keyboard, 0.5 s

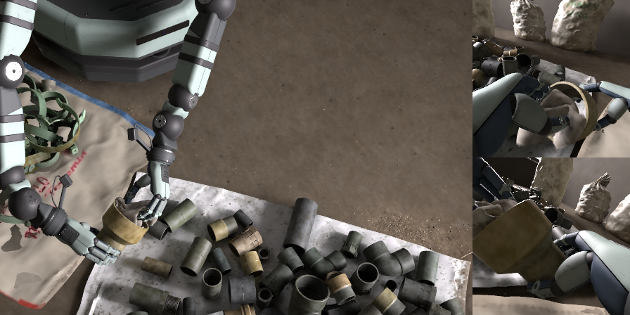R -180 1516 646, 60 79 14, 57 -30 -76, 61, tips 12 5 105, 17 78 105, 3 78 105, -10 71 102. L -122 1462 709, -67 54 -51, -58 5 82, 30, tips 13 -18 104, 18 -61 105, 3 -60 105, -10 -60 102. Camera 1555, 6 86 50, 100 -7 0

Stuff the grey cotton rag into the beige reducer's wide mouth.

R> x15 thumb 1 1 0 L> d14 r30 w28 j1 x1
